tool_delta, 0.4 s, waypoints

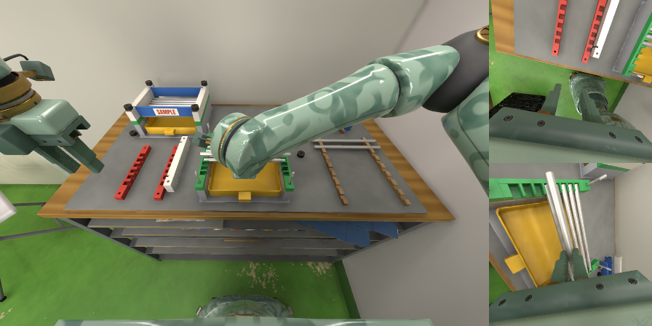R 1 319 299, 1 77 64, 1 -64 77, 11. L -300 236 191, 0 100 1, 100 0 0, 36. Base. Head 0 50. Camera 455, 0 77 64, 100 0 0

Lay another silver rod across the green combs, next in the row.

R501494506500500500497 L500500500 B500500500
